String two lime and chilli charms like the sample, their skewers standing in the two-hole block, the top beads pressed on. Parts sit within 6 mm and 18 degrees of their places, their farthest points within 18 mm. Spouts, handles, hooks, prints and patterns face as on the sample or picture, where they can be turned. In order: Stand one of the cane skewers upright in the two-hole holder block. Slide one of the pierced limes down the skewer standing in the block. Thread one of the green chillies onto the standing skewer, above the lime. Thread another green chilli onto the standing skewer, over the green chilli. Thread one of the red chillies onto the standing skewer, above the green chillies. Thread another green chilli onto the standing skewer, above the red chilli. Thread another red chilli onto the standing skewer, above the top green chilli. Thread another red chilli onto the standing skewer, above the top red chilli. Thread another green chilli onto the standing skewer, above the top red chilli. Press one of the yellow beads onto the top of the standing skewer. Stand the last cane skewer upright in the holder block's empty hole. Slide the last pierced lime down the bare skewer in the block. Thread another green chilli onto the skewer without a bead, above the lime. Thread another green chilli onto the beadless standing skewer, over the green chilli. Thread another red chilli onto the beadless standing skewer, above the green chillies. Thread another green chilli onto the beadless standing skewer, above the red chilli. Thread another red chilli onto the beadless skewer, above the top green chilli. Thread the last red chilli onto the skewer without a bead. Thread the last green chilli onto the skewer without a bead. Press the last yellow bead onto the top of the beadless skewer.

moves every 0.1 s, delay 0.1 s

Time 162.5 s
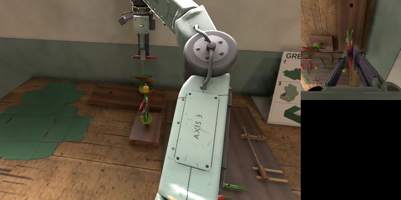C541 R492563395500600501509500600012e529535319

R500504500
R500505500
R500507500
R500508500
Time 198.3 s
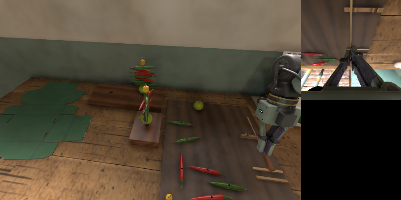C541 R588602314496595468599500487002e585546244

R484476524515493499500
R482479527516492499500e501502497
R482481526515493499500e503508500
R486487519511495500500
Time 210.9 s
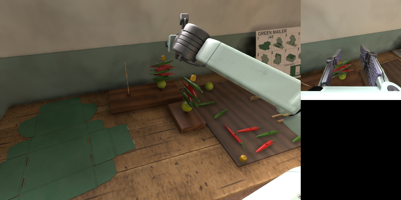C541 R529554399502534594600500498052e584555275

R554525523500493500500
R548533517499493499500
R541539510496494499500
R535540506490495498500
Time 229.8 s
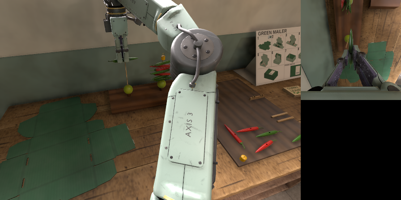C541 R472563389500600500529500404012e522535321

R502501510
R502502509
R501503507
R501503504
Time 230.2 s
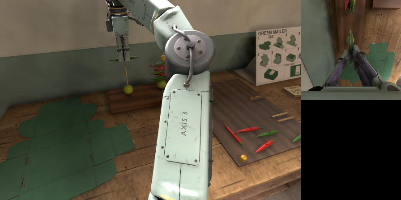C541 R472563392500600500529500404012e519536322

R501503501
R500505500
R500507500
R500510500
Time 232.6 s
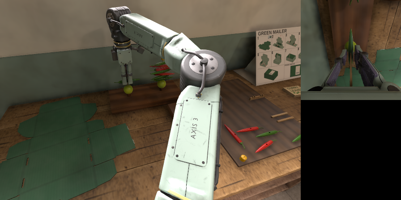C541 R472591393500600499529499404021e529547325

R509485503
R523481507
R534474506
R536463499
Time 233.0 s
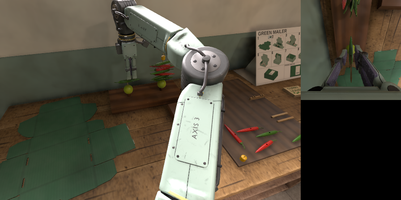C541 R481582395500600499529499404021e530543323

R537456491
R537457484500499500500
R544465483
R552480485500498500500
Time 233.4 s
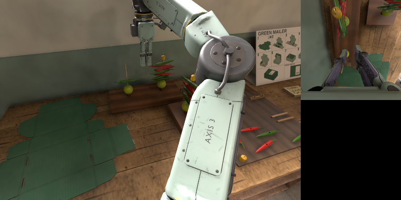C541 R496565390499600500530500404021e535537317

R559491487e534500479
R562497488500499500500
R562500489499499500500
R562502490499498499500
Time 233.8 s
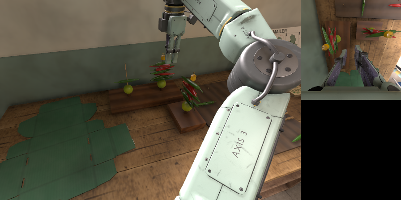C541 R522561384499600500532501405021e549535307

R561505491
R561507491500499500500
R562508490500499500500
R562508489
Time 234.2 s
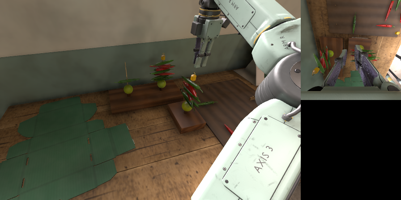C541 R552564379499600500534500406021e563538297

R560509488500499499500
R560511486500498499500
R560513484
R559514482500499500500
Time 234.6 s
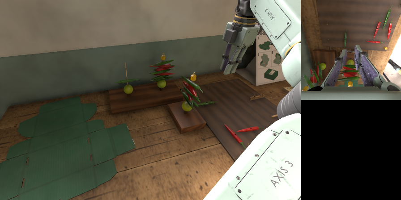C541 R575568374500600500536500407021e568540292

R556515480500498500500
R556518477500498499500
R553520476
R553522472500499499500
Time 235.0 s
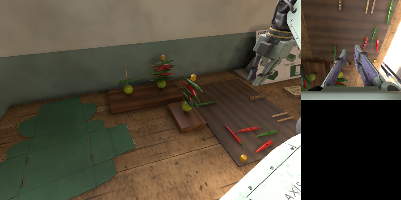C541 R600575365500600500538500407021e575545285

R548523471500498500500
R547525469500498500500
R547527468
R545528468500499499500
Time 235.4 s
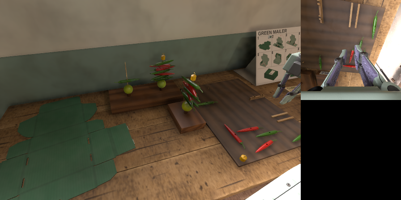C541 R622586351499600500540500408021e581550276

R541529471500498499500
R537531475
R530531482
R525531486
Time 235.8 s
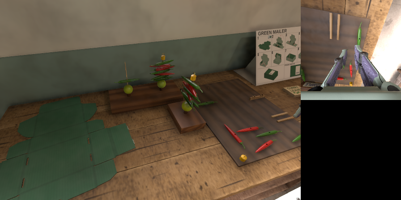C541 R639599340500600500542500409021e586557270

R519527489
R513520493
R506510497
R502504500
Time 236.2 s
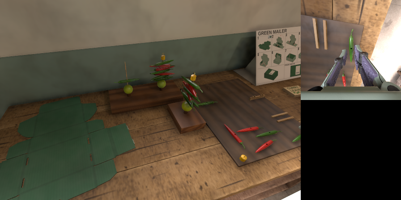C541 R647609335500600500542500409021e587563269

hold
R500500500
hold
R500502500
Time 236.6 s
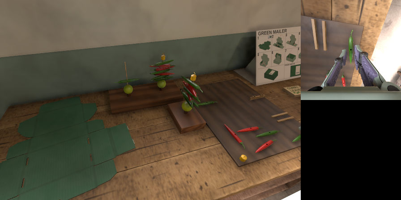C541 R647610335500600500542500409021e587563269

R499506500
R499511500500499500500
R500514500
R500514500
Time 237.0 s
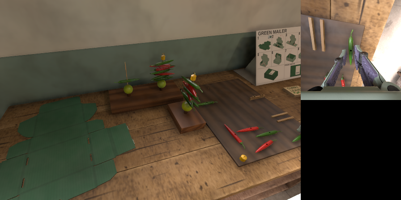C541 R647613335500600500542500409021e588565268

R500511500
R500507500
hold
hold
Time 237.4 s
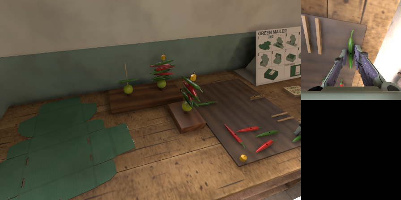C541 R647617335500600500543500409021e588567267

R500499500500500500488
hold
hold
hold
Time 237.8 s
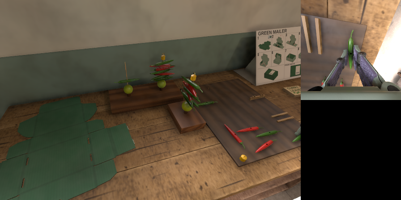C541 R647617335500600500543500409013e588567267

hold
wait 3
R500494500
R500486500
R500472500
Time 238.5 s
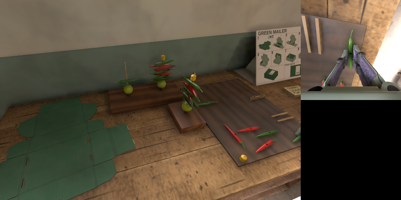C541 R647616335500600500542500409012e588567267

R498460501
R491450505
R483448511
R469457521
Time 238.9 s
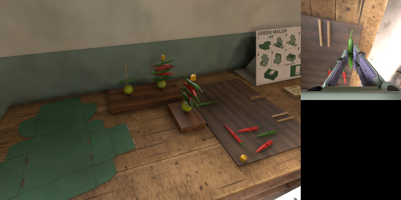C541 R645600336500600500542500409012e586559271

R458468528
R453475531
R451476531500499500500
R452477531
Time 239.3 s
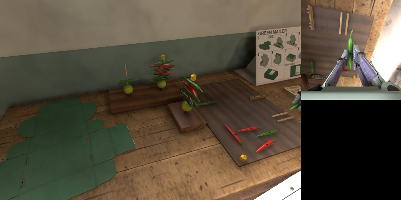C541 R629584347500600500543500410012e582550275

R452477531
R452477530
R450478530500499501500
R449479528
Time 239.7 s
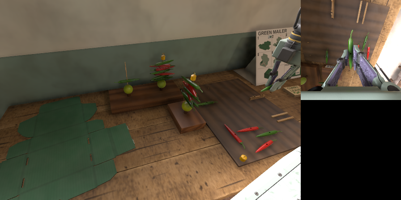C541 R607574361501600500543500410012e576545282

R447481526
R444482524500499500500
R443484522e483494519
R442486520
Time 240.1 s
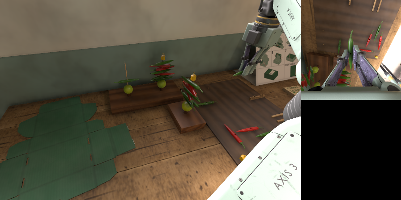C541 R584565372501600500544499410012e568540291

R443490517
R441491513
R439493511500499500500
R440496508
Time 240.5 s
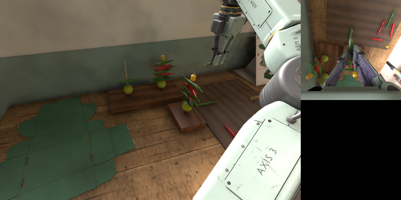C541 R558560380501600500545499411012e561537298

R437497506500499501500
R437499504
R439501502
R438501501
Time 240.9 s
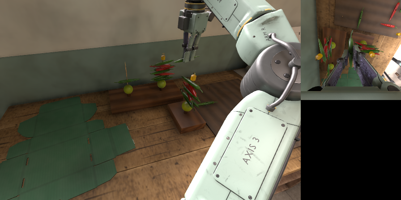C541 R531559383501600500546499411012e553535304

R437501501500499500500
R438502502
R439503503
R446503505
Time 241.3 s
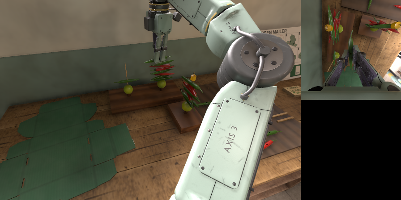C541 R503560383501600500547499411012e543533311

R451504507501499501500
R456505508
R461505509500500501500
R472503508
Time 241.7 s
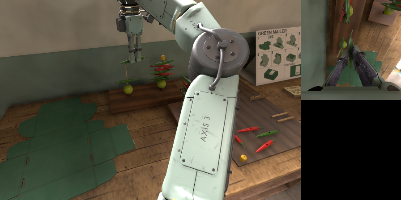C541 R481561386501600500547500412012e529534318

R483502505
R493501502
hold
R500500500
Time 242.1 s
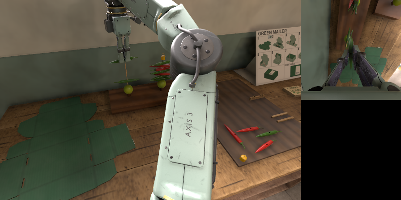C541 R472562388500600499547499412012e522535321

hold
hold
hold
R501501506
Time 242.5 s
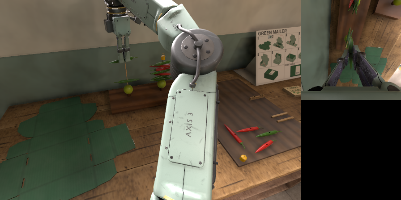C541 R472562388500600500547500412012e522535321

R501501511
R500502510
R499502507
R500503504
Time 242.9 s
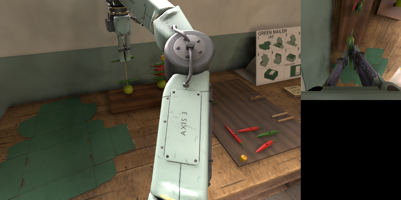C541 R473563392500600499547499412012e519536322

R500504501501500500500
R500505500
R501507500
R501510500
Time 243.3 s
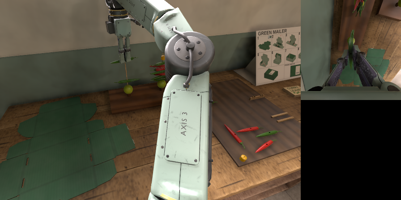C541 R472565393500600500547500412012e519536322

R500513500
R499517500
R500522500
R501527501
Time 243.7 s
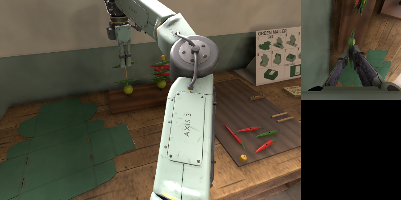C541 R472571393500600500547500412012e522538323

R500531500
R500531500
R500529500
R500524500
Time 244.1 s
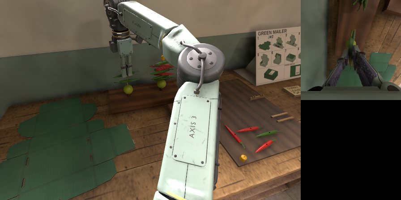C541 R473583393500600500547500412012e527543324

R500520501
R500514500
R500510500
hold
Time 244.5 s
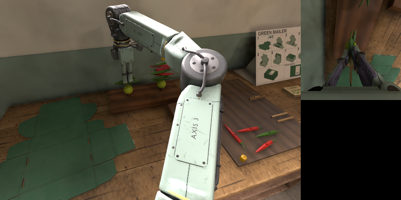C541 R472589393500600500547500412012e529546324

hold
R500503500
hold
hold
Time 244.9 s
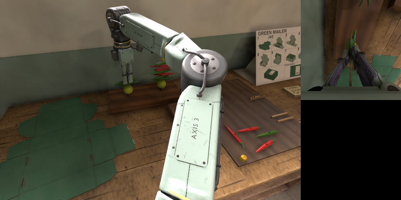C541 R472590393500600500547500412012e529546325

R500501500500500500509
Re500504502
hold
R500500500
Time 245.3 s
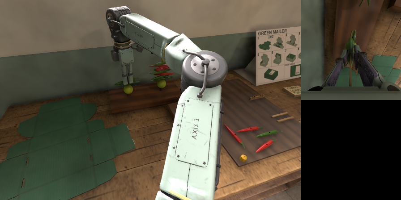C541 R473591393500600500547500412021e530547325

R500499500
R500494500
R503488502
R514483507
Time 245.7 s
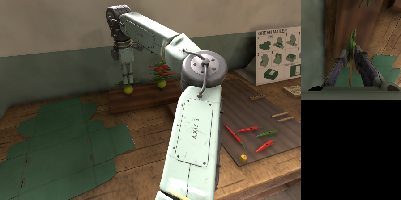C541 R473588393500600501547500412021e529546324

R526482509
R534486494
R537490473
R531494455
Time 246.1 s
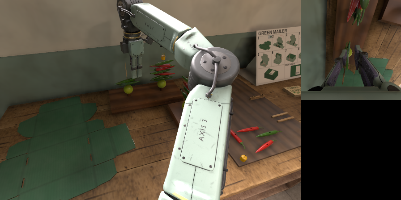C541 R485582392500600501547501412021e533544322

R525497447
R527497445
R532496447
R536495450
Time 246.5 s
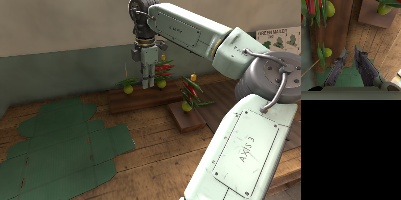C541 R497580369500600502547501412021e555540306

R539495452e537503457
R540495454498499500500e534507457
R542495456
R545496457
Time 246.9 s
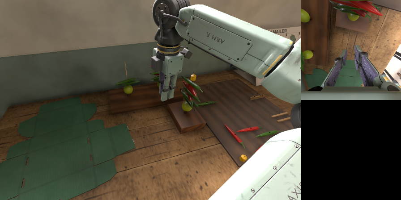C541 R514578349500600501548501412021e572540287

R548497459
R550500464
R552504468e517512448
R554508473e511508449
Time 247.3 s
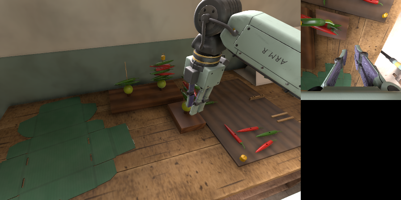C541 R536578332500600501548501412021e583545264

R556511479e505503452
R557516486e502503459
R557519491
R557522496e501507477
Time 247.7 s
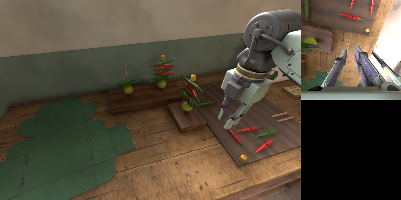C541 R560583324500600500548500412021e586548243

R556524499e500504483
R555525501e503511490
R553527502e505516496
R545527503
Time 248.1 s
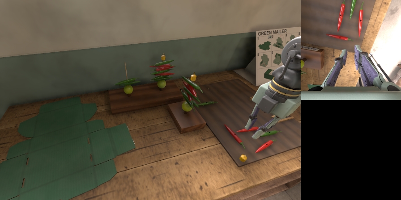C541 R585594323499600500548500412021e587553235

R537525504
R532525505
R529525506
R521519505
